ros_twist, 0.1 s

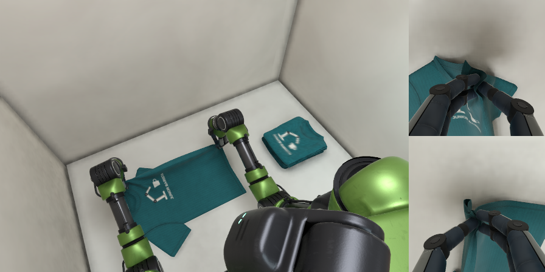R 635 -216 102, 0 0 -100, -97 -23 0, 0, tips 0 -6 145, 12 7 146, -12 8 146. L 632 212 101, 0 0 -100, 97 -24 0, 0, tips 0 10 145, 12 -4 147, -12 -3 146. Base. Camera 41 99 1107, 53 -23 -82, -44 -90 -4

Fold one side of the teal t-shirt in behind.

right_twist: {linear: {x: 0.016, y: 0.001, z: 0.057}, angular: {x: 0.00, y: 0.00, z: 0.00}}
right_gripper: {position: 0.000}
right_thumb: {thumb_x: 0.000, thumb_y: 0.000, thumb_z: 0.000}
right_index: {index_x: 0.000, index_y: 0.000, index_z: 0.000}
right_middle: {middle_x: 0.000, middle_y: 0.000, middle_z: 0.000}
left_twist: {linear: {x: 0.015, y: -0.003, z: 0.057}, angular: {x: 0.00, y: 0.00, z: 0.00}}
left_gripper: {position: 0.000}
left_thumb: {thumb_x: 0.000, thumb_y: 0.000, thumb_z: 0.000}
left_index: {index_x: 0.000, index_y: 0.000, index_z: 0.000}
left_middle: {middle_x: 0.000, middle_y: 0.000, middle_z: 0.000}
cmd_vel: {linear: {x: 0.000, y: 0.000}, angular: {z: 0.00}}
